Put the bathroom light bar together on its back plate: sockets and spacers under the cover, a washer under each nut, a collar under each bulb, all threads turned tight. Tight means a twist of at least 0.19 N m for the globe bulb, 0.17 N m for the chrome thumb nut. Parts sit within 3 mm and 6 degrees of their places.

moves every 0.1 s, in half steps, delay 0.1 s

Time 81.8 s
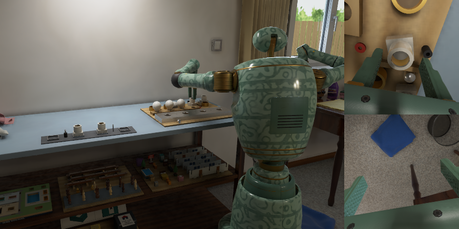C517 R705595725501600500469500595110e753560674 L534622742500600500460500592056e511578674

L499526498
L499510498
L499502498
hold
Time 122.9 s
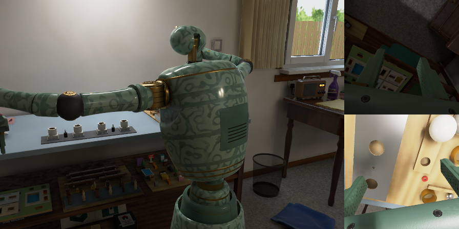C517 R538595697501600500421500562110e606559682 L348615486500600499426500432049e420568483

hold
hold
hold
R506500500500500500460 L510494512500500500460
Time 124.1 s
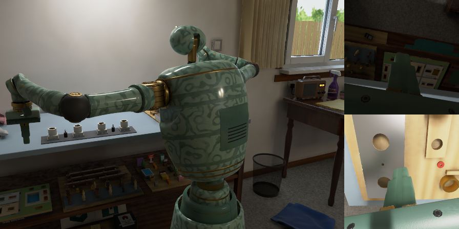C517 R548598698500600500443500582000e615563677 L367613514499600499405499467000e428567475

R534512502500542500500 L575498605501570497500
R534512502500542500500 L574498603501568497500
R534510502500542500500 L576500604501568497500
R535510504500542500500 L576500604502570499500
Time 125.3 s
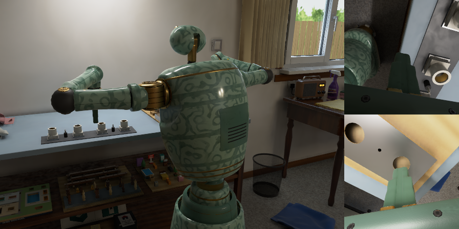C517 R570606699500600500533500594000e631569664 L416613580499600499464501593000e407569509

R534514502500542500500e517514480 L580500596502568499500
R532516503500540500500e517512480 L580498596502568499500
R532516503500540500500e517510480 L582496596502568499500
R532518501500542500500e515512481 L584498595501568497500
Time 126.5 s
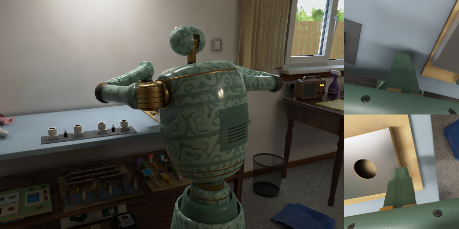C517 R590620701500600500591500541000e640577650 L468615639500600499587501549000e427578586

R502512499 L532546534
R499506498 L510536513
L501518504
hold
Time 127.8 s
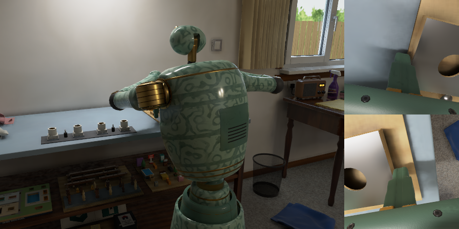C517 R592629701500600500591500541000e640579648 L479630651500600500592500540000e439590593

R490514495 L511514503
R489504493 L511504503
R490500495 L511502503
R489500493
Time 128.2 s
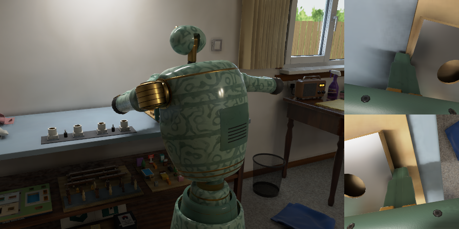C517 R591632701500600500592500540000e640580648 L480632652499600500592501540000e442594593

hold
hold
R489484493 L513486502
R487462493 L515464502
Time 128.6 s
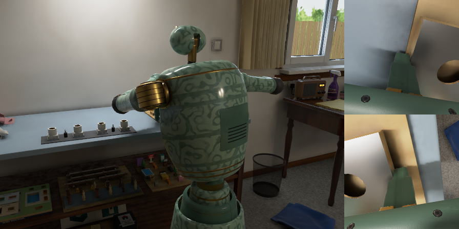C517 R591632701501600501592499540000e640580648 L480632652499600499592502540000e442594593

R487430493 L517428501
R488406489 L515404500501502496500
R478402484499498503500e492484521 L506400494
R464412478 L493410485
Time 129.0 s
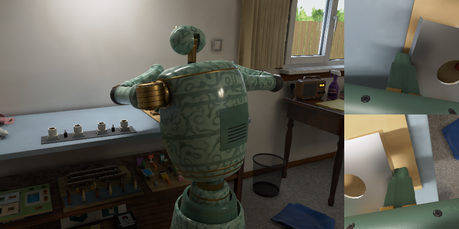C517 R590617701501600501592499540000e640576649 L480618652498600500592502540000e440583596

R438434461 L465434469
R415462443 L440462454
R403480436 L427482447
R400490435 L425490446
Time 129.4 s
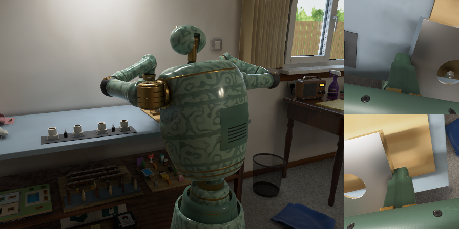C517 R578606693501600501592499540000e637573655 L467606645498600500592502540000e431572590

R402496434497500503500 L426494445501502496500
R402496434 L426496445
R401496432 L425496446
R402496434 L425496446e455490424
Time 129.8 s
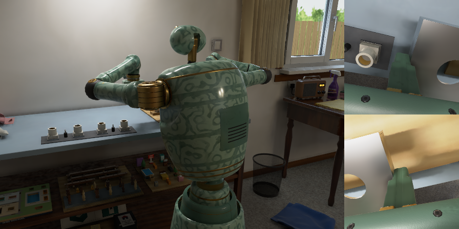C517 R561606683501600501592499539000e629569666 L451606634499600500592501539000e417573574

R402496434 L425496446e461490422
R403496436499500503500 L425496448501502497500
R403496438e394456556 L425496448
R401498437e383460549 L423498447
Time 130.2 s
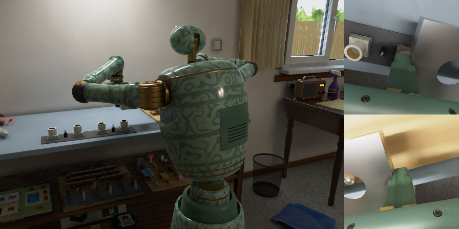C517 R539606669501600501592498538000e612561679 L429606621499600499592502539000e409572558

R401496437e378466540 L423496449e482496430
R403496438 L425496448
R402496441499500504500 L425494448501502497500
R401496439 L421496449
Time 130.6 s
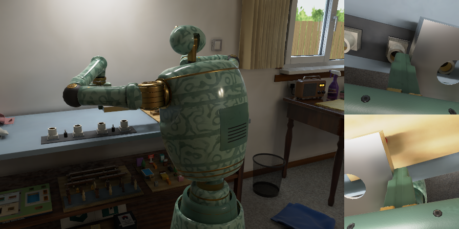C517 R522606658501600501592498539000e587554688 L412606611499600499592502539000e405572542

R399496437 L419498450
R399496437 L421498449
R401496439499500504500 L421496449503502497500
R399496437 L421496449e500496466
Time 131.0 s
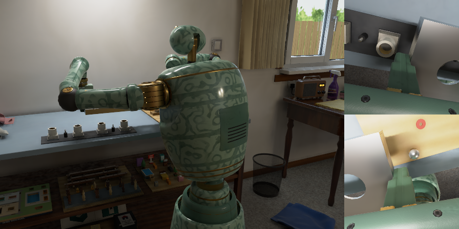C517 R501606644502600501592498538000e560552688 L390606597499600499592502538000e404574532

R399496437 L421496449501502497500
R401496439 L422496451
R401496439 L422496451
R399496439 L420498452
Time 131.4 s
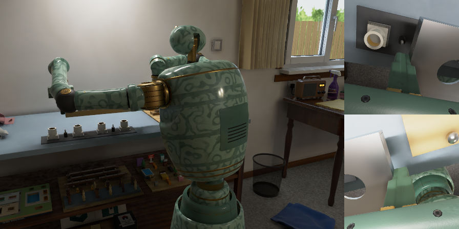C517 R481606632502600500593498538000e537551680 L371606585499600499593501538000e404574526

R399500439 L420502452
R404508440 L423510455
R417534448 L436534463
R433558460 L454560474
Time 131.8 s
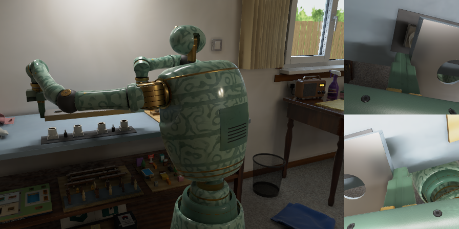C517 R463608620502600500593498538000e519551668 L352608574500600499593501538000e404575528

R457570478 L478572490
R480566489 L499568503
R489544493 L509544508
R490520495 L511520507
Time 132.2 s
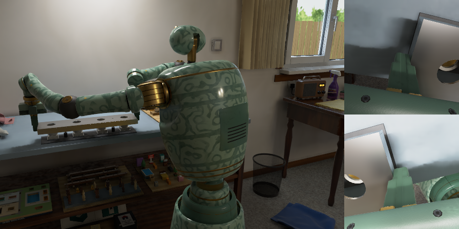C517 R457623617502600500593498538000e512560662 L346623570499600499593501538000e405581530

R490506495 L511506509
L511504509
R491498497
hold
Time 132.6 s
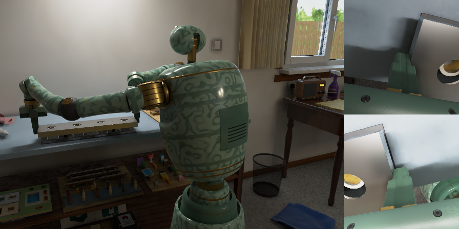C517 R457625616502600500593498538000e512563662 L346625570499600498593502538000e405583529

hold
hold
R488496502 L511496515503500497500
R486496509 L510498520
R486496509499498504500 L511498522
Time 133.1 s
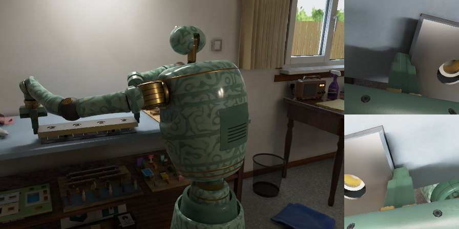C517 R457625617502600500593498538000e512563663 L346625570499600499592501538000e405583530

R487496504 L512498519
L511498515
R488496495 L512500513
R488500495 L512504511
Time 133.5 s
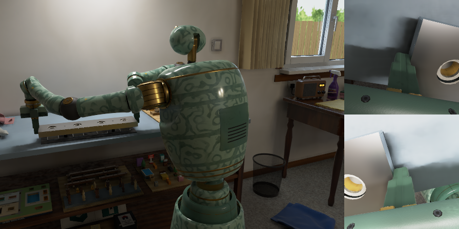C517 R456626619502600500592498538000e512563663 L346626572499600498592502538000e405583531

R488504495 L512506511
L512504513
R489496493
hold
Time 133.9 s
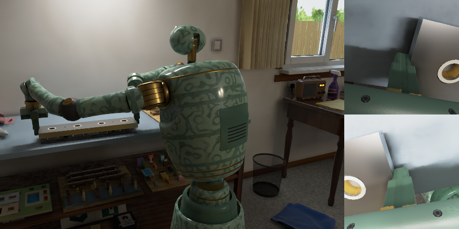C517 R456627619502600500592498538000e512564663 L346627572499600498592502538000e405584531

hold
R487502493 L512504511
R487510493 L512512511
R489516493 L512520513
R489518493 L512522513
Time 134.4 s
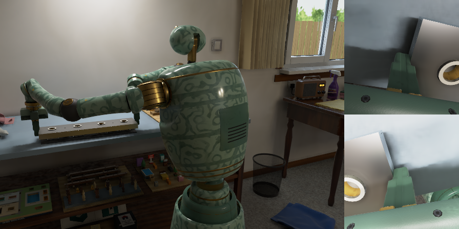C517 R456629619502600501592498538000e512565663 L346629571499600498592502538000e405584531

R489516493 L512518513
R487512493 L512512513503500497500
R487504493 L512508511
R490498495 L510504512
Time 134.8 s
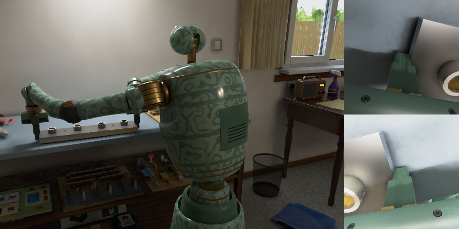C517 R457633619502600501592498538000e512567663 L346633572499600498592502538000e406586531

R497496497 L503500510
R504496499 L497498505
R509494501 L492494500
R512492505 L491492497
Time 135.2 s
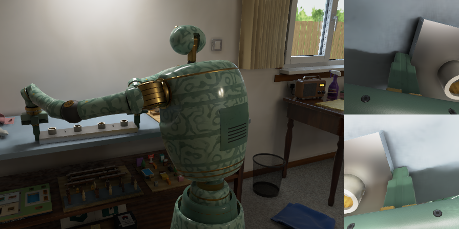C517 R457633619500600500592499539000e513568664 L346634572500600499592500538000e406586532

L494492495
hold
hold
hold
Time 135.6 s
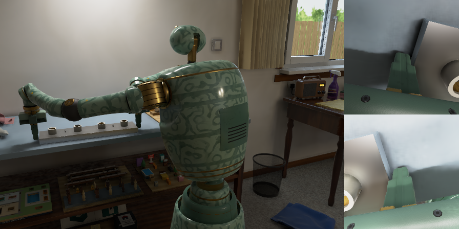C517 R458633620500600500592500539000e514567665 L344633572500600500592500538000e406585534

R502484499
R504466501 L500496500
R514444510 L500494500
R527430525 L502492499
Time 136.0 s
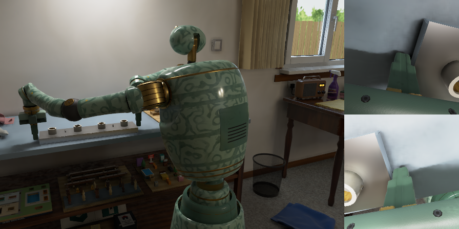C517 R458629620500600500592500539000e514565666 L344633572500600500592500538000e406585534

R550430547 L502490499
R569440566 L500488500
R580454576 L501486502
R586464580 L502484499
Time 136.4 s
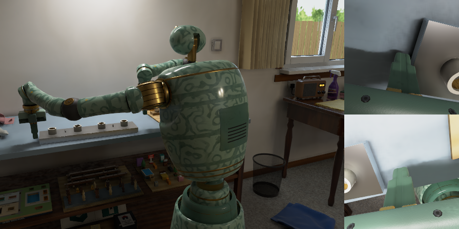C517 R468615630499600500592501539000e525556674 L344631572500600500592500538000e405584534

R586472582 L501482497
R586476582 L502480499
R587478584 L502478499
R587478584 L502476499
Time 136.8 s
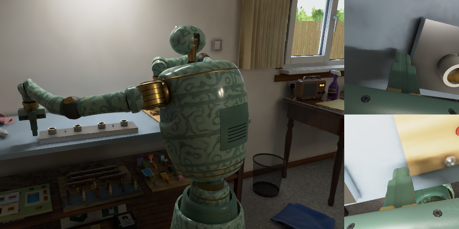C517 R486609647499600500592501539000e548552685 L344628572500600500592500538000e405583534

R589478583 L500476500
R587478584 L500476500
R588478586 L502476499
R587480584 L501478497
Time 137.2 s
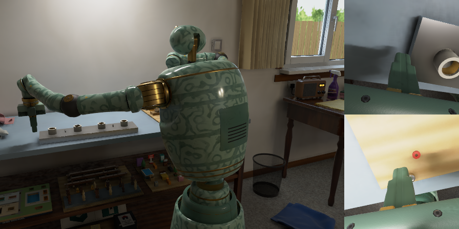C517 R504604665499600500592501539000e574551688 L344623572500600500592500538000e405581535

R586480582 L499482498
R587478584500500500540 L500484500
R584478581500500500540 L502484499
R578480576501500497540 L502486499
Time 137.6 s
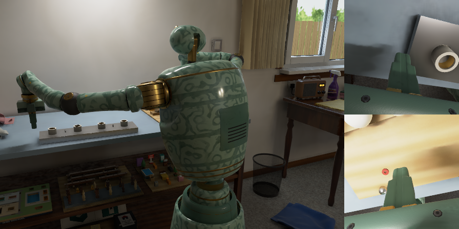C517 R521600681499600500592501539000e595552685 L344619572500600500592500538000e405579535

R560486559501500497540 L500490500
R542490541500500500540 L500492500
R522494524502500499534 L499492498
R510498512 L501492497
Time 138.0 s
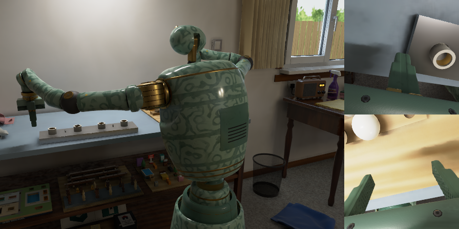C517 R536596696499600499592501539086e606555681 L344617572500600500592500538000e404578535

hold
hold
R502498499
hold
hold
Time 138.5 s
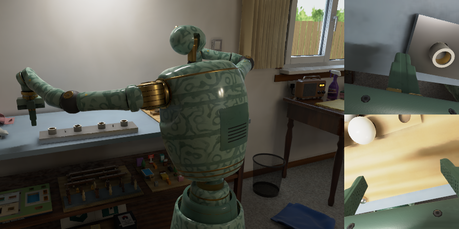C517 R537596698500600500592500539110e607555681 L344616572500600500592500538000e404577535

B500495495
B501485485
R504502501498500501500 B502474475
B502463465
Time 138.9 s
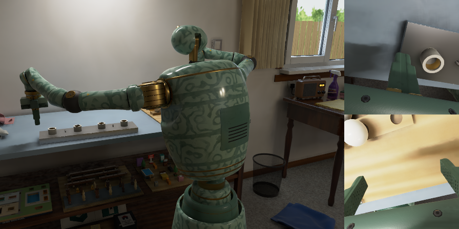C517 R544595700500600501593500536110e611555682 L347616580501600500593499536000e406577540

L503496503 B502455456
B502447449
B503441443
R503500501 B502436438
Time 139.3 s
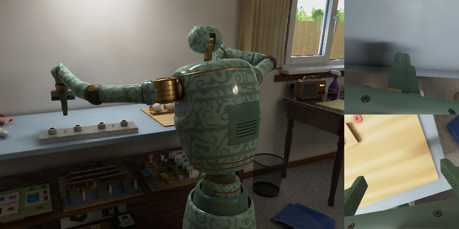C517 R580596713500600500597500523110e640555685 L369616622501600500597500522000e419577571

B502434435
B502433434
B502433435
B502436439
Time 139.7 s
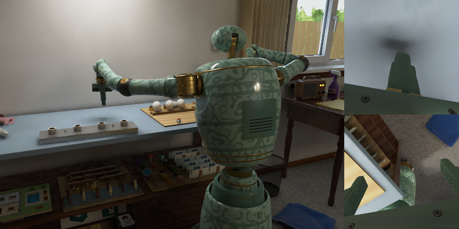C517 R632596723500600500600500503110e686555684 L408616674500600500600500503000e447577614

B502441443
B502448449
B502455456
B502464465
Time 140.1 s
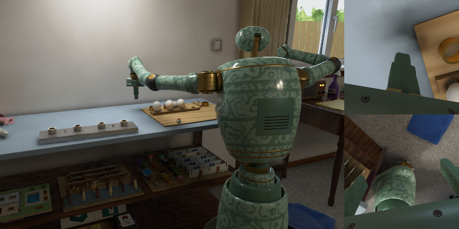C517 R678596724499600500599501487110e726555675 L448615712500600499599500487000e478577647

R497496497 B502473474
B501485485
hold
hold
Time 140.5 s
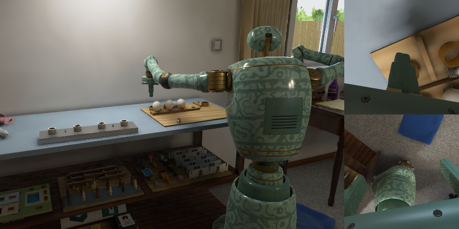C517 R697596721499600500598501480110e744555668 L467615725500600499598500480000e495577661

hold
hold
hold
hold
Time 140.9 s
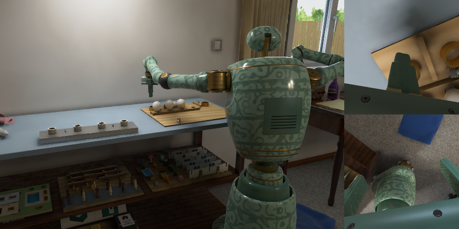C517 R696596721500600500598500480110e744555668 L466616725500600500598500480000e495577661

hold
hold
hold
L515498500500500500538
L534498500500502500500
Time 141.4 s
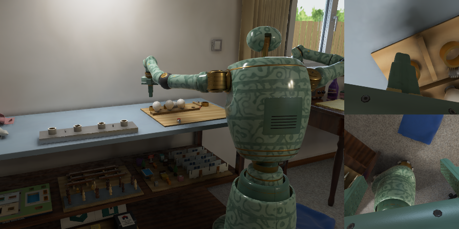C517 R696596721500600500598500480110e744555668 L466616725500600500598500480000e495577661

L563500501500510500500
L592500501500518500500
L609500500500524500500
L620500500499528498500
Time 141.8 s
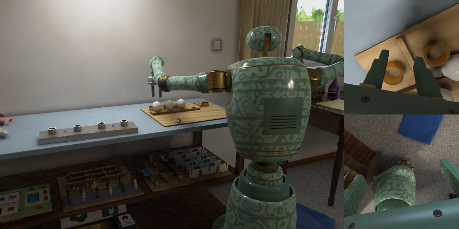C517 R696596721500600500598500480110e744555668 L478616726499600500596501473038e493581657

L622500502499530498500
L623500504499532498500
L625500503499532498500
L625502503499530498500
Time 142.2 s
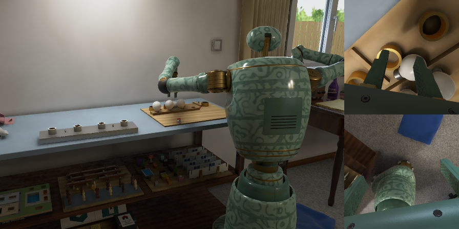C517 R696596721500600500598500480110e744555669 L504616726499600500588501453038e494583658

L624506501499530498500
L622514502499530498500
L612526503500524500500
L599536503500518500500
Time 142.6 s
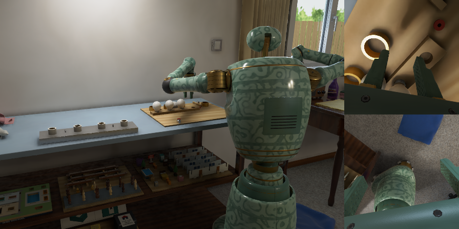C517 R696596721500600500598500480110e744555669 L530618727500600500576500435038e500585665

L567540500499510498500
L534540500
L510526499
L502512499
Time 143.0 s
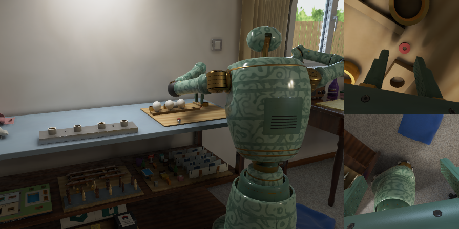C517 R696596721500600500598500480110e744555669 L545626727500600500570500428038e506591670

hold
hold
hold
L502508499
L506518500
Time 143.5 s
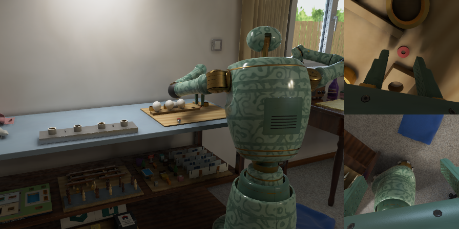C517 R696596721500600500598500480110e744555668 L546628727500600500570500428038e507592669

L506524500
L502522499
L501514497
L499506498
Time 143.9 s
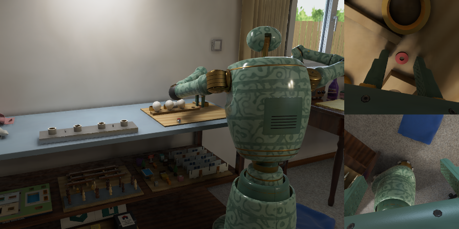C517 R696596721500600500598500480110e744555668 L547633728500600500570500428038e508595669

L500500500
L500500500
hold
L499498498500500500462
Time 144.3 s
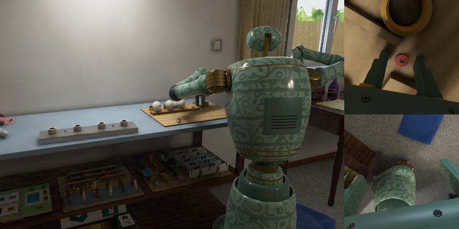C517 R696596721500600500598500480110e744555668 L547634728500600500570500428038e508596669

hold
hold
hold
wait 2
L500484500
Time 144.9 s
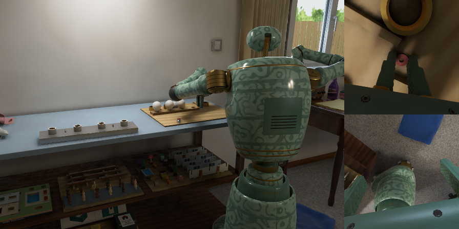C517 R696596721500600500598500480110e744555668 L547633728500600500570500428018e508596669

L499462498500498500500
L496428493500490500500
L490404487500480500500
L475402472500466500500
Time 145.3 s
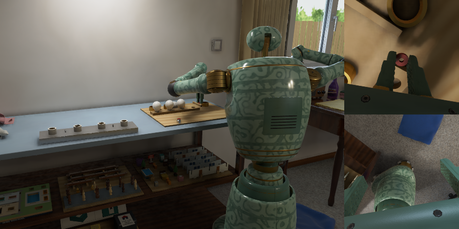C517 R696596721500600500598500480110e744555668 L546623727500600500573500432018e506590670

L459418456500456500500
L439450437497446499500
L421480420497440499500
L411496410498436501500
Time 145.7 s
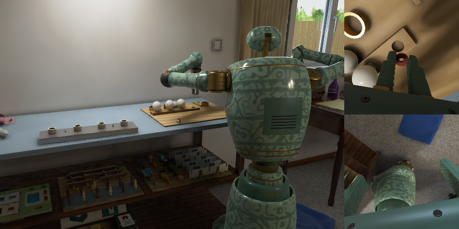C517 R696596721500600500598500480110e744555668 L536608717500600501592500461018e496575663

L410500407498436501500
L409500405498434501500
L410500407497434499500
L408502407497434499500
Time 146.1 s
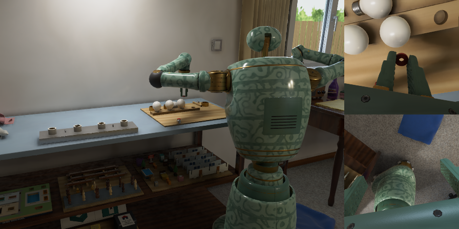C517 R696596721500600500598500480110e744555668 L517608697500600501600500508018e483571639

L408502407498434501500
L410500407498434501500
L410500407498434501500
L408500407498436501500
